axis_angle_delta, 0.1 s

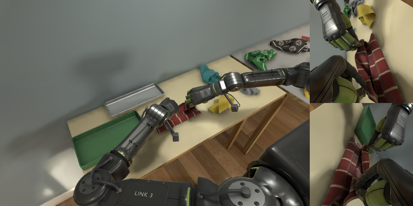R 491 -54 848, 49 -1 -87, 16 98 8, 0, tips 15 46 121, 21 54 125, 4 55 124, -12 50 122, -28 53 109. L 496 92 854, 49 0 -87, -15 99 -8, 0, tips 12 -41 122, 17 -53 124, 7 -45 63, -10 -43 56, -22 -41 51. Base. Camera 53 390 1515, 59 -32 -74, -50 -87 -2

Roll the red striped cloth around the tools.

right position: -0.6 0.0 -0.1; rotation: -0.01 -1.00 -0.01 4.5; thumb: 0.1 0.5 -0.2; index: 0.0 -0.6 -0.2; middle: 0.0 -0.2 -0.1; ring: 0.0 0.0 0.0; little: 0.0 0.0 0.0
left position: -0.6 0.0 -0.2; rotation: -0.01 -1.00 0.01 4.4; gripper: 0.0; thumb: 0.5 -2.1 -0.9; index: 0.4 2.1 -1.0; middle: 0.0 0.1 0.1; ring: 0.0 0.0 0.0; little: 0.0 0.0 0.0
base: 0.0 0.0 0.0
